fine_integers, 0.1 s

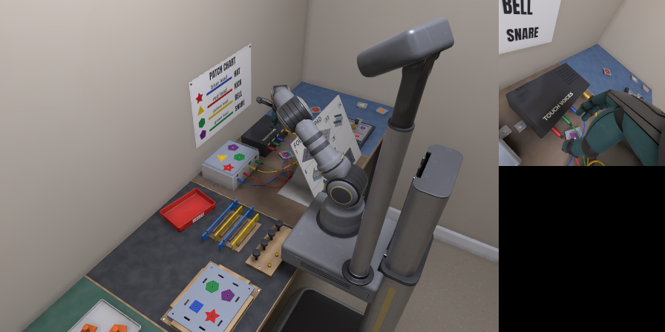R 488 -321 172, 18 21 -96, 9 -98 -20, 41, tips 12 13 105, 20 66 106, 5 67 105. Base. Camera -154 880 1093, 41 -65 -64, -85 -53 -1
48752,-32144,17191,-29170,-1015,-2730,4149,1235,1258,10465,2014,6640,10556,542,6693,10511,0,0,0

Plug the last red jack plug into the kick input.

49444,-30400,21873,-29464,-2273,-5298,5041,1241,760,10448,2011,7029,10545,539,7095,10495,-1,24,0
